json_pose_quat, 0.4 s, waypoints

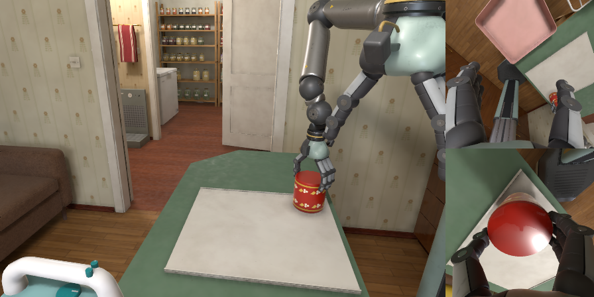R 134 -449 113, 0 0 -100, -1 100 0, 99, tips 0 -58 145, 23 54 147, 0 59 146, -23 54 147. L 554 -85 440, 0 0 -100, 0 -100 0, 126, tips 0 76 145, 23 -74 147, 0 -74 147, -23 -74 147. Base. Camera 932 54 564, -59 -73 -36, -78 63 0
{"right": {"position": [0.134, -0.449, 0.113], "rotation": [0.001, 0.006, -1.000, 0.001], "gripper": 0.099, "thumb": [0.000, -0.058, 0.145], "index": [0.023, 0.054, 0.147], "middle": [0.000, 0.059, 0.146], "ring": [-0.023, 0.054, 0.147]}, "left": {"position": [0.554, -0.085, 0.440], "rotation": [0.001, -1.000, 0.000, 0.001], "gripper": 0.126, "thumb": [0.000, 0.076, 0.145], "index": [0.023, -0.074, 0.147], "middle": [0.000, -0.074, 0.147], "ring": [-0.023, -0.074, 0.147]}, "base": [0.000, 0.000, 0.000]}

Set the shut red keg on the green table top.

{"right": {"position": [0.109, -0.477, 0.136], "rotation": [-0.002, 0.006, -1.000, 0.005], "gripper": 0.085, "thumb": [0.000, -0.032, 0.145], "index": [0.023, 0.043, 0.148], "middle": [0.000, 0.042, 0.148], "ring": [-0.023, 0.042, 0.148]}, "left": {"position": [0.554, -0.084, 0.441], "rotation": [0.001, -1.000, 0.000, 0.000]}}
